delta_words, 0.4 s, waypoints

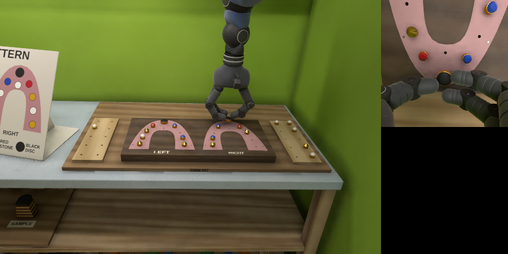R 134 427 879, 0 100 0, -100 0 -3, 10, tips 0 -20 159, 15 18 160, -15 7 159. Base. Camera 484, 2 47 88, 100 -4 0

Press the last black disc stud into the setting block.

R down 6 close 10t500502499i500497499m500500500 B500500500
